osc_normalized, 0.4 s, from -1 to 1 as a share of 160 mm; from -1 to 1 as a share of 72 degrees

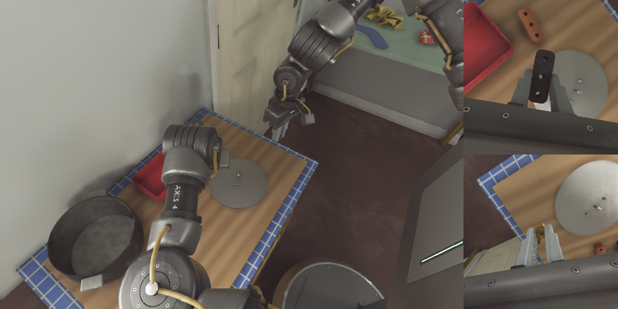R 487 -162 163, 0 0 -100, 27 96 0, 13. L 622 5 109, 29 -41 -86, -81 -58 0, 26. Base. Camera 339 349 706, 32 -54 -78, -85 -53 2

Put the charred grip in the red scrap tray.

[0.000, 0.000, 0.000, 0.000, 0.000, 0.000, 1.00, 0.456, 0.233, -0.032, 0.000, 0.000, 0.219, 1.00, 0.000, 0.000, 0.000]
